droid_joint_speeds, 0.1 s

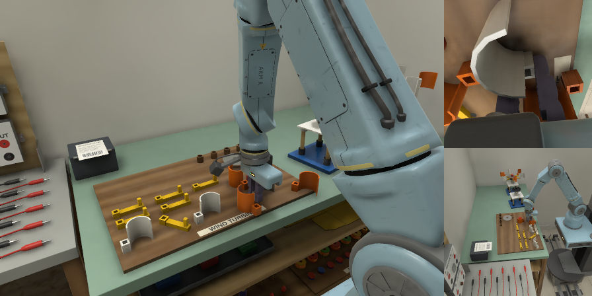R joints -8 30 -20 128 15 29 51, 447 -52 25, 0 -1 -100, -100 -3 0, 15. Torso joints 503. Base. Camera -38 291 417, 80 -43 -42, -48 -87 -3

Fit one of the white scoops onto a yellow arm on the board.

[-0.10, -0.14, -0.12, -0.02, -0.15, 0.19, 0.04, 0.89, 0.001, 0.000, 0.000, 0.00]
